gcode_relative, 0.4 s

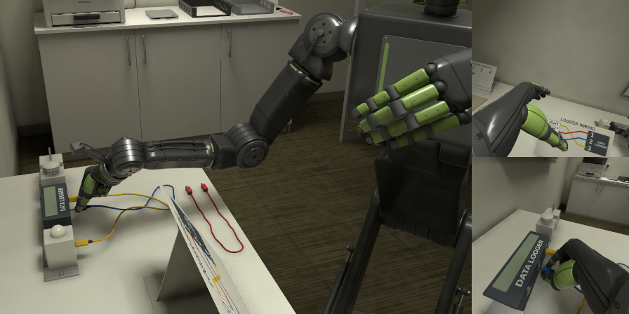R 443 -644 53, 40 -29 -87, -60 -80 -1, 1, tips 19 35 124, 16 57 125, 6 45 63, -10 43 56, -22 42 51. L 528 73 492, 4 -76 -65, -98 9 -16, 96, tips 15 12 123, 21 -106 124, 4 -106 125, -13 -107 122, -28 -104 102. Base. Camera 1120 249 719, -75 -49 -45, -56 83 2

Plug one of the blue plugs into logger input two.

T1 G91 G1 X-9.0 Y7.7 Z3.4 A0.0 B0.0 C0.0 S0.0
T1 M100 (thumb) -2.1 -6.1 3.0
T1 M100 (index) -2.0 6.2 3.1
T1 M100 (middle) 0.0 -0.1 -1.0
T2 G91 G1 X0.1 Y-0.3 Z0.0
